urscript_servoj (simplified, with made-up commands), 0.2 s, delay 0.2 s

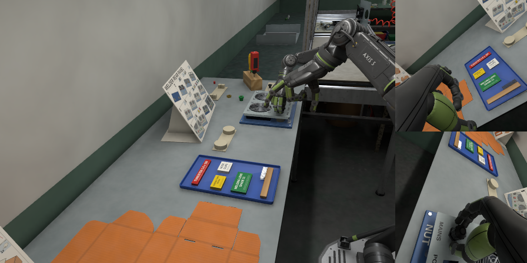R joints 85 61 -96 86 121 -58 -60, 495 -283 74, -1 0 -100, 30 95 -1, 32, tips 15 23 124, 24 70 126, 6 71 125, -10 41 66, -21 39 60. L joints 126 69 -90 123 90 -89 54, 403 265 330, -1 -1 -100, -100 1 1, 61, tips 14 -6 125, 19 -31 88, 4 -132 119, -9 -33 68, -19 -34 62. Torso joints 429. Base. Camera 373 1095 690, 33 -82 -47, -94 -34 -7
right: servoj([1.4922, 1.0695, -1.6729, 1.4930, 2.1035, -1.0202, -1.0433])
right: rq_move(169)
right: set_thumb([0.015, 0.023, 0.124])
right: set_index([0.024, 0.070, 0.126])
right: set_middle([0.006, 0.071, 0.125])
right: set_ring([-0.010, 0.041, 0.066])
right: set_little([-0.021, 0.039, 0.060])
left: servoj([2.2055, 1.2025, -1.5739, 2.1447, 1.5734, -1.5575, 0.9387])
left: rq_move(94)
left: set_thumb([0.014, -0.006, 0.125])
left: set_index([0.019, -0.031, 0.088])
left: set_middle([0.004, -0.132, 0.119])
left: set_ring([-0.009, -0.033, 0.068])
left: set_little([-0.019, -0.034, 0.062])
set_torso([0.429])
set_base([0.000, 0.000, 0.0000])

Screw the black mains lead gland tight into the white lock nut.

right: servoj([1.4753, 1.0389, -1.6477, 1.4374, 2.1476, -1.1012, -1.1821])
right: set_middle([0.006, 0.070, 0.126])
left: servoj([2.2053, 1.2043, -1.5747, 2.1478, 1.5737, -1.5580, 0.9399])
left: rq_move(93)
left: set_thumb([0.014, -0.005, 0.125])
left: set_ring([-0.010, -0.033, 0.067])
left: set_little([-0.018, -0.034, 0.062])
set_base([0.000, 0.000, -0.0001])
